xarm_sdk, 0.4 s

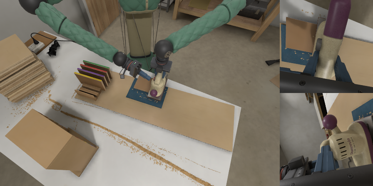R 815 -6 973, 60 77 -23, -14 -18 -97, 0. L 790 66 961, 1 1 -100, 42 91 1, 34. Base. Camera 1306 -76 1669, -49 1 -87, 8 100 -3
right.set_servo_cartesian([814.6, -6.2, 973.4, -103.2, 0.1, -37.9])
right.set_gripper_position(0)
left.set_servo_cartesian([790.0, 65.7, 960.6, 179.4, 0.2, 154.9])
left.set_gripper_position(266)
base.move(0.0, 0.0, 0.0)

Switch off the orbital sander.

right.set_servo_cartesian([810.6, -14.7, 973.9, -103.1, 0.1, -37.9])
left.set_servo_cartesian([784.3, 56.4, 954.9, 179.8, -0.3, 154.6])
left.set_gripper_position(189)
base.move(0.1, 0.1, 0.0)
